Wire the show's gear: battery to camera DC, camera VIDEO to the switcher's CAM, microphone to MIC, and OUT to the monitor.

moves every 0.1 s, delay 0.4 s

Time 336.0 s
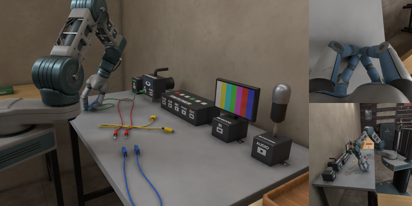C519 R423598515454588493428467561010t500483656i512500654m500512654r484500656e445495468

R492501513500519500500
R492500514500518500500
R493500514500518500500
R493500514501519500500
R494500515501519500500
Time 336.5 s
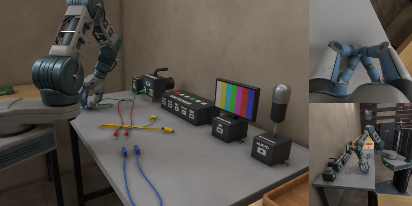C519 R419598521454588510453467582009t500483656i512500655m500512654r484500656e442492466

R494500516500519500500
R494500516500519500500
R494500517501519500500
R494500516501518500500
R495500517500518500500
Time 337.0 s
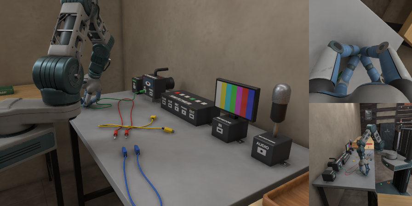C519 R415598529460588525484467593009t500483656i512500655m500512654r484500656e438489465

R496500517500519500500e489501503
R496500517500519500500
R497500517500519500500
R497501519501519500500
R497501518501519499500t500503499i497500499m500498499r505500497
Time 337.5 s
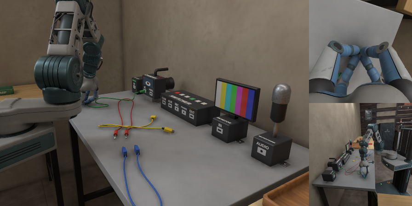C519 R412598538471588537516467593009t500483656i512500655m500512654r484500656e432488467

R498500517500519499500t500504499i496500498m500496498r507500497
R498500518500518500500t500505498i495500497r508500496
R499501518500519500500i495500497m500495497
R500501517500519500500
R501501518501519499500
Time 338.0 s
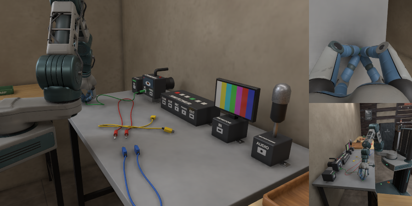C519 R411598548485588545548467581008t500485655i512500654m500512654r486500656e425488471

R502501517501519499500
R502501517501519499500
R502501517501518500500
R503501517502518499500
R505501517503519498500
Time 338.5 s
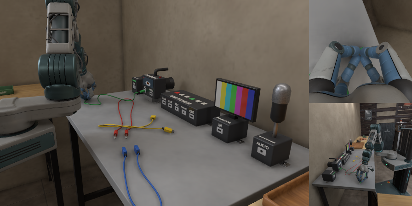C519 R411598557501588547573467560006t500485655i511500654m500511654r487500655e418489477

R504501515504519498500t500503499i497500499m500497499r506500498
R505501515505518498500t500504498i496500498m500496498r507500496
R506501514504518497500
R506501513504517497500r507500496
R504502508503511498500
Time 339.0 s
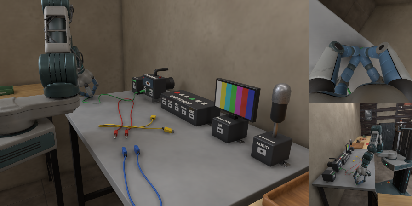C519 R413598566518587546588465531006t500485655i511500654m500511654r487500655e410492486

R502501503
hold
hold
hold
R504501504501507498500
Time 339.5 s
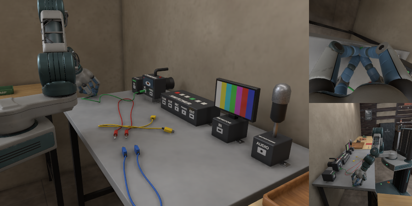C519 R416598573535583544592461502007t500485655i511500654m500511654r487500655e403496493

R509501509502515497500
R510502512503518496500
R511501511503518496500
R510501509503516496500
R508501508502513496500r506500497
